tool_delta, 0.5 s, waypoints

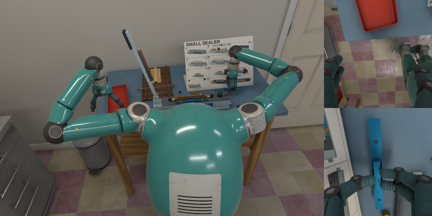R 351 792 1041, -2 100 -6, 6 -6 -100, 6, tips 0 -13 130, 12 11 130, -12 10 131. L -311 652 766, 0 100 0, 100 0 -8, 126, tips 0 75 145, 12 -74 147, -12 -74 147. Base. Camera 826, -5 66 75, 100 8 0

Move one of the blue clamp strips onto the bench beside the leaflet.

R509495525500500500494t500504498i500497498m500497498 L500500500500500500500 B500500500
